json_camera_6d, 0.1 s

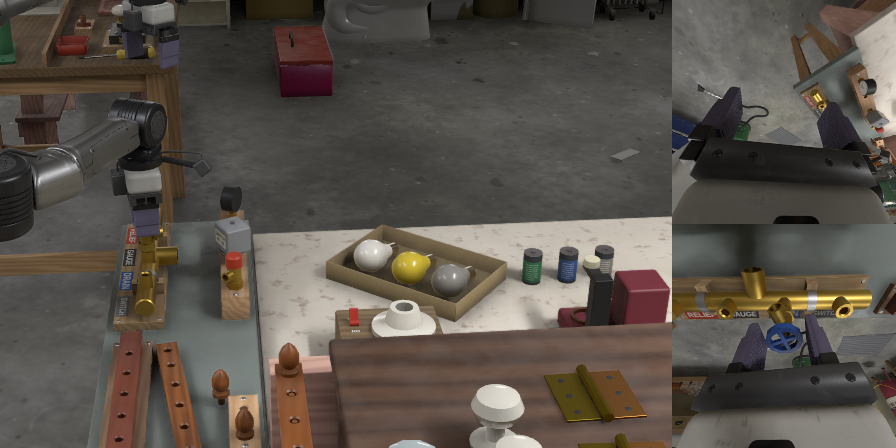R -314 -5 1843, 0 90 44, 27 42 -87, 49. L -352 -321 2135, 0 91 41, 74 28 -61, 94. Base. Camera 927, 0 -90 -44
{"right": {"position": [-0.314, -0.005, 1.843], "rotation": [0.964, -0.117, 0.239, 0.266, 0.423, -0.866], "gripper": 0.049}, "left": {"position": [-0.352, -0.321, 2.135], "rotation": [0.673, -0.304, 0.674, 0.739, 0.281, -0.612], "gripper": 0.094}, "base": [0.000, 0.000, 0.000]}

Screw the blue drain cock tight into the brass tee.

{"right": {"position": [-0.314, -0.005, 1.843], "rotation": [0.714, -0.307, 0.629, 0.700, 0.316, -0.641], "gripper": 0.049}, "left": {"position": [-0.352, -0.321, 2.135], "rotation": [0.674, -0.304, 0.674, 0.739, 0.281, -0.612], "gripper": 0.094}, "base": [0.000, 0.000, 0.000]}
